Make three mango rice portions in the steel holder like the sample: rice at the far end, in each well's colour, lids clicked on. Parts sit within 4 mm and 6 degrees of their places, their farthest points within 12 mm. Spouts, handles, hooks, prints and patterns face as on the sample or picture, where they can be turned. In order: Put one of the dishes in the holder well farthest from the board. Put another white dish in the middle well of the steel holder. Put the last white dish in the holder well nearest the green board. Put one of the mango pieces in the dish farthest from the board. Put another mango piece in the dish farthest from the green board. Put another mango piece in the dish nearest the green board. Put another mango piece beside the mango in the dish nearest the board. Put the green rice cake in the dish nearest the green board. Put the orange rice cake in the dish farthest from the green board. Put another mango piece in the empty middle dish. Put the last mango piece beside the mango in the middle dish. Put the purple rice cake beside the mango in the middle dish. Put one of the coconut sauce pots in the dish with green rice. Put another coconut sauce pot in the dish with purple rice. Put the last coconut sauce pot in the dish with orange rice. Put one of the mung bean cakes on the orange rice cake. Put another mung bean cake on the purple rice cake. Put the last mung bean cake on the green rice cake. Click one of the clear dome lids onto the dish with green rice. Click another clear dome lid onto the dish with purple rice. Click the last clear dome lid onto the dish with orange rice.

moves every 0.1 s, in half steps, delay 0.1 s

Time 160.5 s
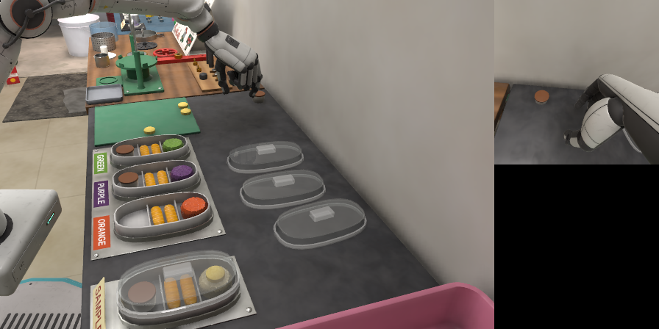C532 R497619556501598519598503482036t521526677i521607678m509561605r486557594l470555584e389546471

R549508581507492491500
R544512575505492491500
R536520561506494493500
R528526545506496493500
R516518523
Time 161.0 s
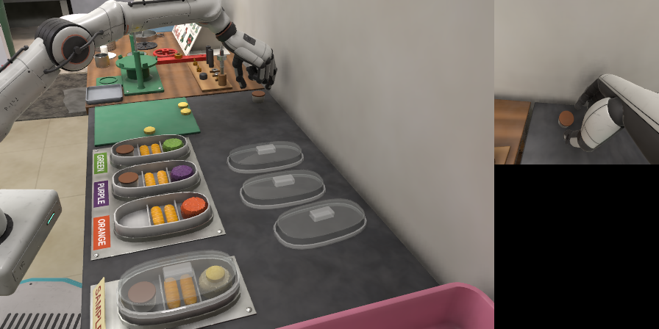C532 R507623574504597522599499488036t521526677i521607678m509561605r486557594l470555584e399564483

hold
hold
hold
hold
hold
R498508496
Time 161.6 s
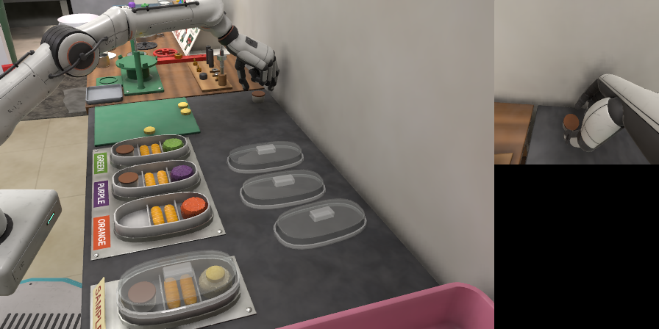C532 R509625576505597523599497488036t521526677i521607678m509561605r486557594l470555584e400568484

R498518496
R498522496
R499516498t501505500i500496500
R499510498t501510500i500491500
R499506498t500513500i500487500
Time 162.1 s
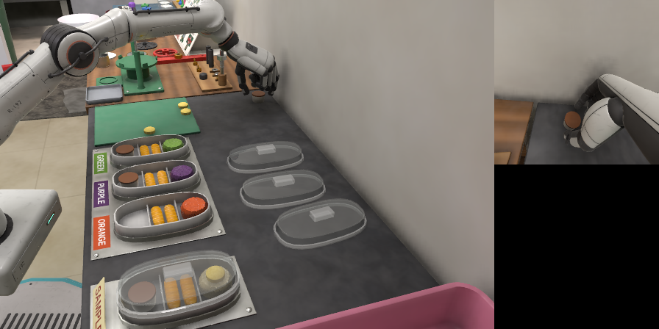C532 R509629576505597523599497488035t521527677i521606678m509561605r486557594l470555584e400568484

Rt500501500i500498500
Rt500505499i500495499m500500498r500501498l500501498
Rt500506498i500494498m500500495r500500496l501500496
Rt500508499i500492499r500500496l501500496
Rt500506499m500500495r500500496l501501496
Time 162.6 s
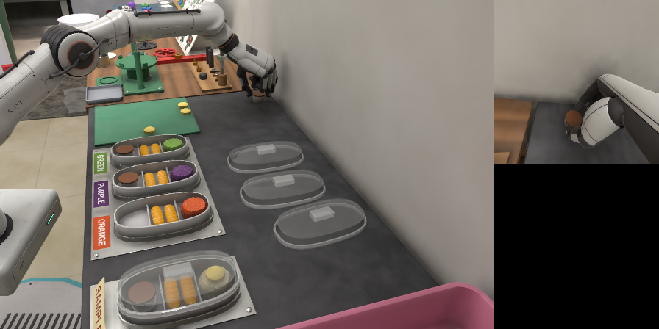C532 R509631576505597523599497488021t522537676i521597678m509562602r486557591l470556582e400568484

Ri501494499m500500496r500500496l500501496
Rm500500496r500500496
Rm500500496r500501496l500501497
Rm500500496r499501497l500501497
hold
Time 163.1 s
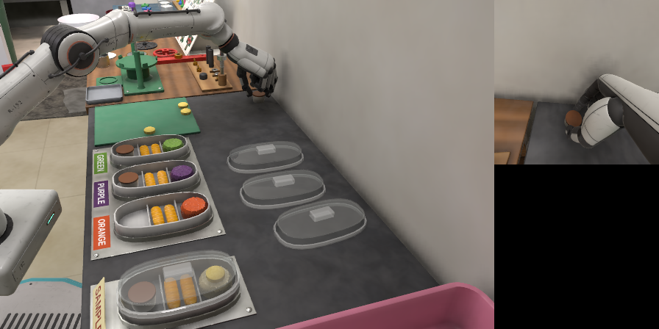C532 R509631576505597523599497488021t521537677i522597678m509562595r487557585l470557576e400568484

R497496497m500501497r499502498l500501498
hold
hold
Rm500501500r500502499
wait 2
R497470497
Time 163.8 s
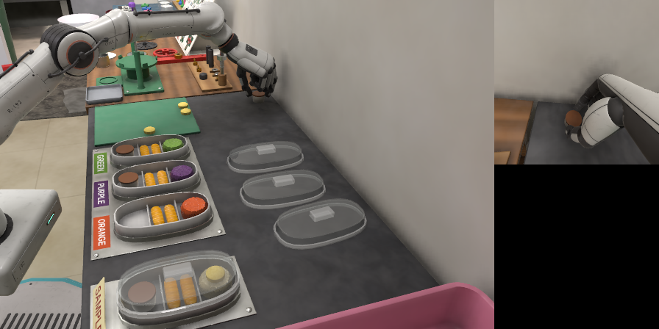C532 R509630576505597523599497488022t521537677i522597678m509563592r486560582l469558574e400568484

R495444493
R488430471501502502500
R476440443502506504500
R470460424502508504500
R464482415502506504500
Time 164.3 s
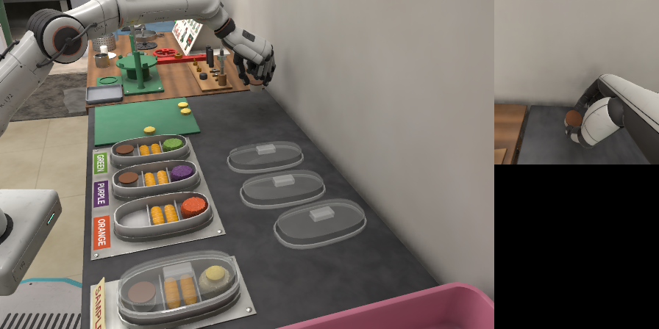C532 R506617568505597525599499485022t521537677i522597678m509563592r486560582l469558574e397559479

R461496408500506504500
R460496400500508504500
R456498395500508506500
R457498392500508506500
R458498394498508505500
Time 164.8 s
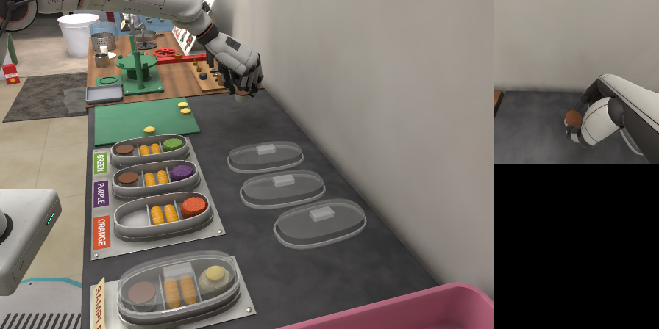C532 R495616541503596526598502478022t521537677i522597678m509563592r486560582l469558574e383537461

R458498396498508505500
R457498397499508507500
R458498394499508507500
R458498396498508505500
R458498396500506504500
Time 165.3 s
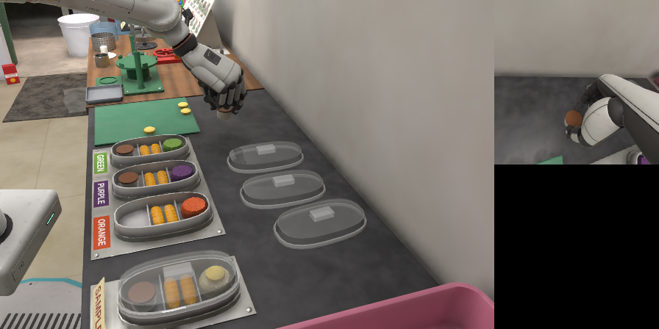C532 R483616513502596527595507471022t521537677i522597678m509563592r486560582l469558574e368527444

R458496394500506506500
R459496393499508507500
R460498395498508505500
R458498396498508505500
R458498394499508507500
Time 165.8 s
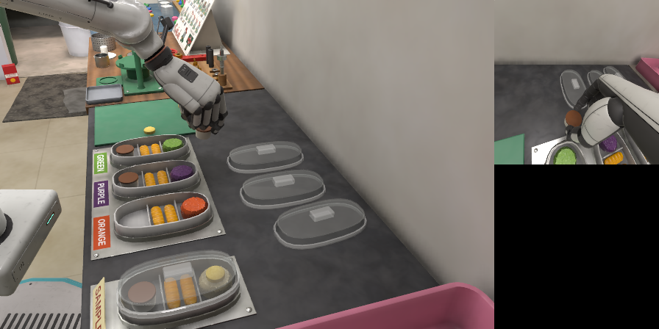C532 R471616484500596528593510465022t521537677i522597678m509563592r486560582l469558574e351523430

R459498393499508507500
R459498393500508504500
R458498396500508504500
R458498396498508505500
R460498395498506505500
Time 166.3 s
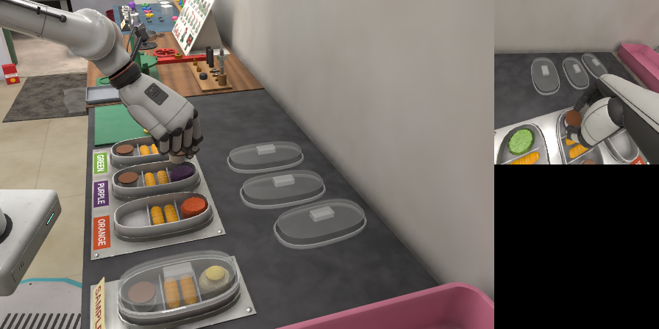C532 R459616456499595530589515458022t521537677i522597678m509563592r486560582l469558574e332524425

R459498393499506507500
R460498395499508507500
R461502393498508505500
R462506394498508505500
R467516412498506505500
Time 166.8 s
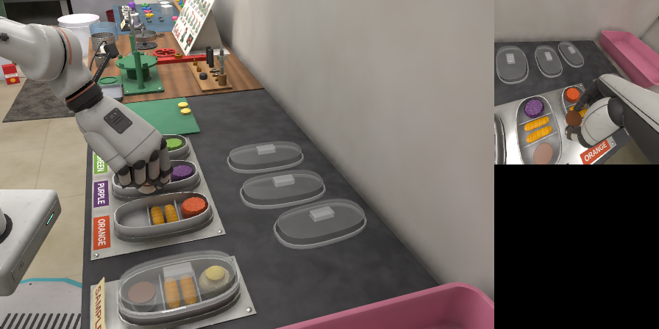C532 R448616427497595532585519452022t521537677i522597678m509563592r486560582l469558574e319527431

R477524434498504505500
R487520460497504503500
R496508484
hold
R502498499
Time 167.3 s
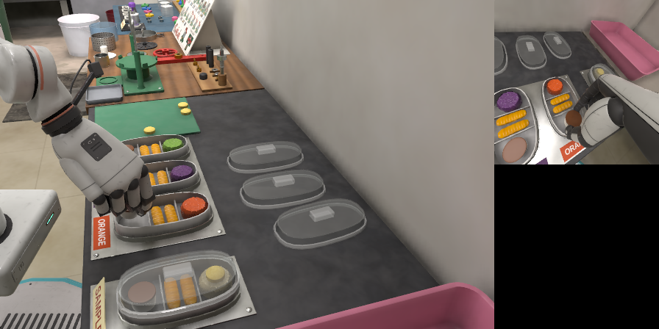C532 R443621415496595532583521448022t521537677i522597678m509563592r486560582l469558574e319527436

hold
hold
R500500500
R502502499
hold
hold
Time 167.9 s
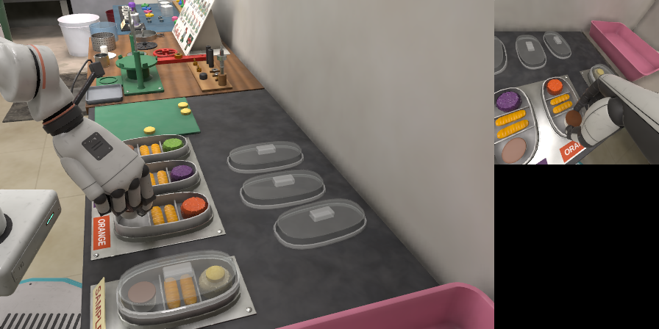C532 R443621415496595531583521448022t521537677i522597678m509563592r486560582l469558574e320527436

R500500500
R501508502
R502518504
R501522502
R500520500
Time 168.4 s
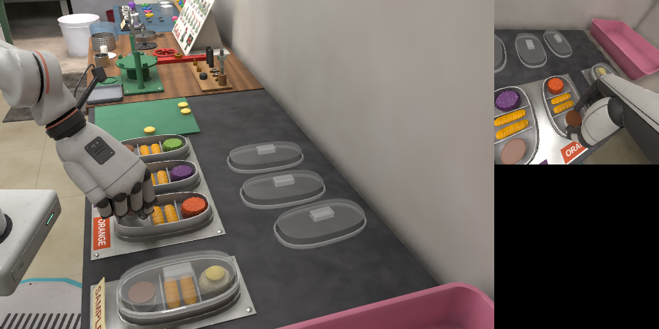C532 R443624415495595531583521448022t521537677i522597678m509563592r486560582l469558574e320527435

R500514500
R500508500t501504499i500496499
Rt500501500i500499500
Rt500499500i500501500
Rt500499500i500501500
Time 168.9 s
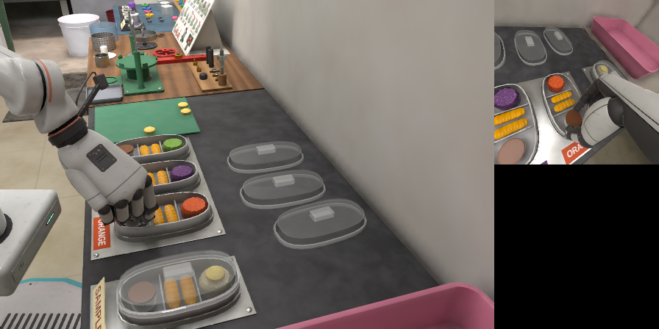C532 R443627415496595531583521448023t521536677i521598678m509563592r486560582l469558574e322526435

Rt500498500i500502500
Rt500498500i500502500
Rt500496500i500504500m500500501r500499501l500500501
Rt500496500i500503500m500499503r500499502l500499502
Rt500496500r500499502
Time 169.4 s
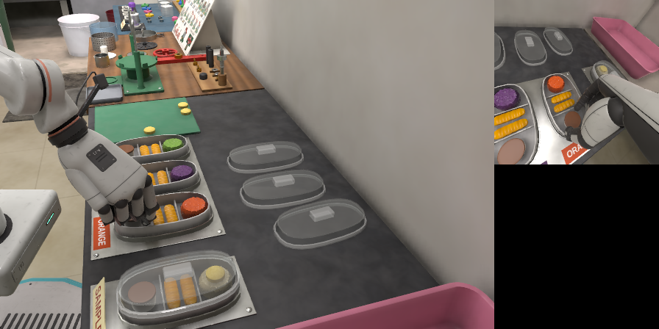C532 R444626415496595531583521448028t521533676i521602678m509563593r486560583l469558575e321526435

Rt500496500
Rm500500503r500499503l501500502
Rt500499500m500500506r500499506
Rm500499508r500499507l500500502
Rt500501500m500500503r500499506l500499502
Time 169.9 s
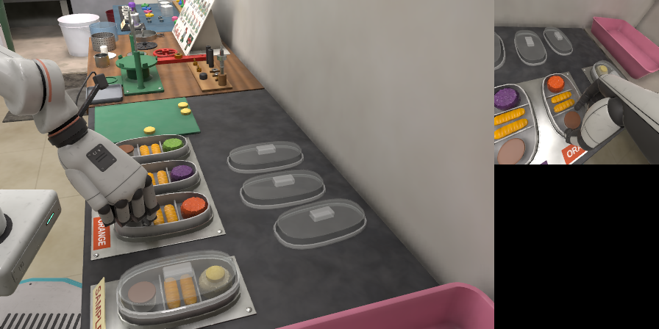C532 R443627415496595531583521448031t521530676i521603678m509562599r486558588l469557577e321526435

Rm500500503r500500503l500499502
Rm500500503r500499502l500500502
Rm500500503r500500502l501500502
R500496500m500500503l501500502
R500484500496500500500r500500501l500500502
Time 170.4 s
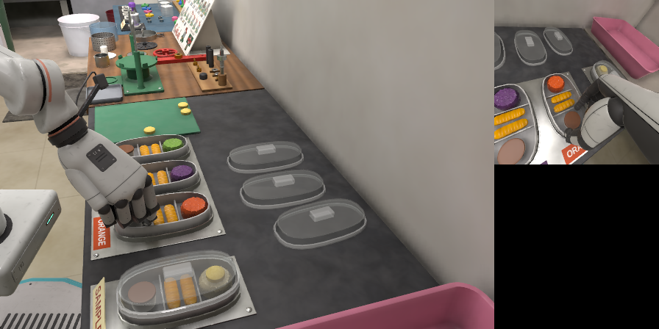C532 R443626415496595531583521448030t521531676i522603678m509562604r486557594l470556581e321526435

R499472503490500498500l500500502
R498468505480498498500l500500502
R499472507471496497500
R500476506470496495500l501499501
R500486504481498497500l501499501
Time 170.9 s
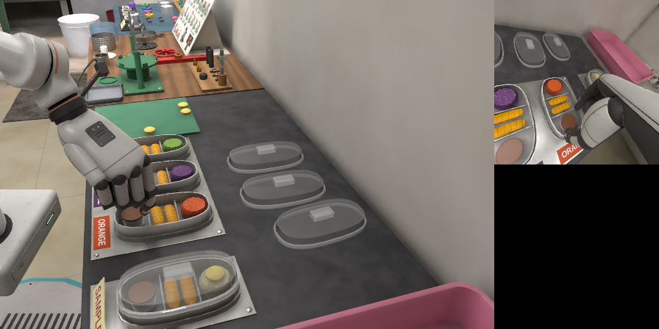C532 R443620416498599514584509447030t521531676i522603678m509561606r486557594l469556583e315528433

hold
hold
hold
hold
Rt500499500i500502500
Rt500489502i499513502
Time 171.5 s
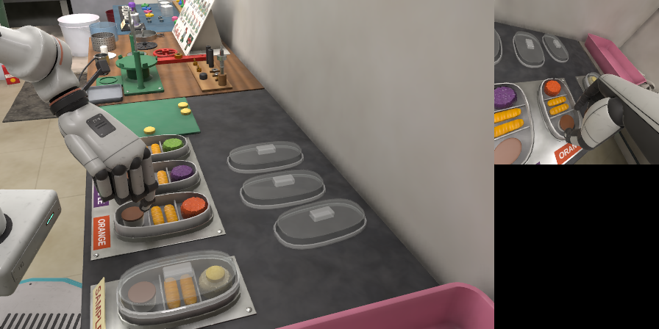C532 R444619416499600508585506447030t521531676i522603678m509561606r486557594l470555584e313529430

Rt499473503i499526502
Rt501465501i500537499
Rt501466497i501532496
Rt501479496
hold
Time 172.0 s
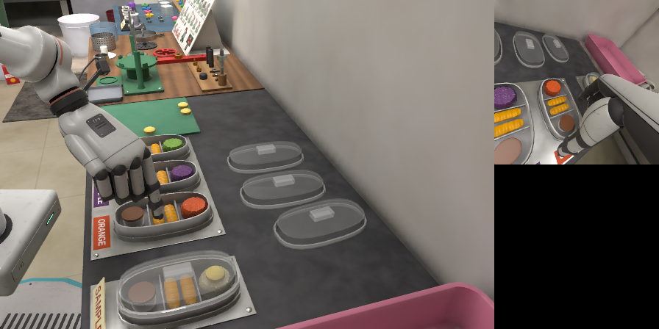C532 R444619416499600508585506447092t522490677i521645677m509562606r486557594l470555584e313529430

hold
hold
hold
hold
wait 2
R512498519500496500500t500508501i500490502
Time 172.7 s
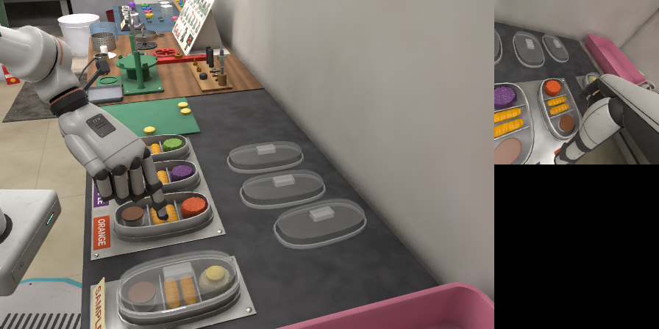C532 R443619416499600508585506447099t522484675i522649676m509562606r486557594l470555584e313529430

R522496543499490498500t500513501i500485502
R521496561499486498500t500515501i500484501
R512496571499484498500t499513500i499488500
R504498576499482498500t499513500i499489500
R500500578499482498500t500514500i500488500
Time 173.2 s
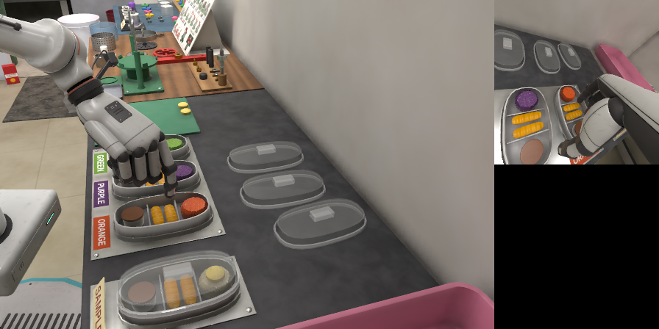C532 R448618430499600506590504457071t522503677i521628678m509562606r486557594l470555584e316528426

R496500578502484499500t500513500i500489500
R491500576502484499500t500511500i500489497
R483500572501484497500t500509495i500488488
R478500572502482499500t500509489i501488482
R475500569502482499500t500509485i502490482
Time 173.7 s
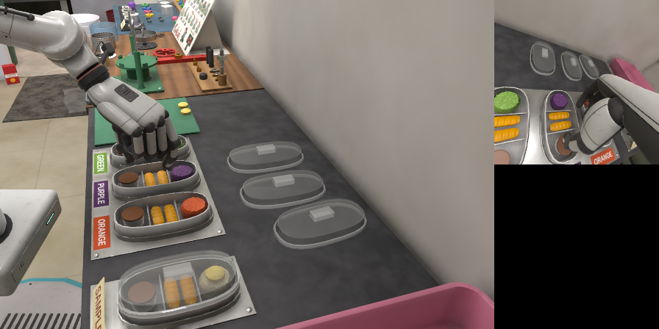C532 R445618453500600504596501473039t522523672i522605666m509562606r486557594l470555584e318528417

R473500565502484499500t500504490i501497491
R469500561502484499500t501505489i501498496
R468500557500482500500t502508493i501496500
R473500559500482500500t501504494i500499499
R481500564502482499500t503501498
